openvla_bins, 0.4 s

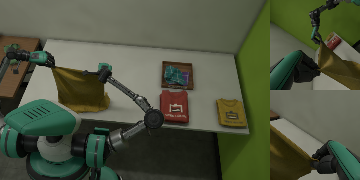R -204 -90 1407, -19 41 89, 1 -91 42, 0, tips 15 43 124, 22 53 127, 2 48 125, -13 47 122, -28 49 109. L -484 -140 1377, 39 30 87, -92 17 35, 0, tips 18 -44 125, 22 -56 127, 5 -47 126, -13 -47 121, -27 -49 109. Base. Camera 2262, 2 -57 -82

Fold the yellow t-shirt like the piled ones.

128 128 128 128 128 128 0 128 128 128 128 128 128 128 128 128 128 128 128 128 128 128 128 128 128 128 128 128 1 128 128 128 128 128 128 128 128 128 128 128 128 128 128 128 128 128 128
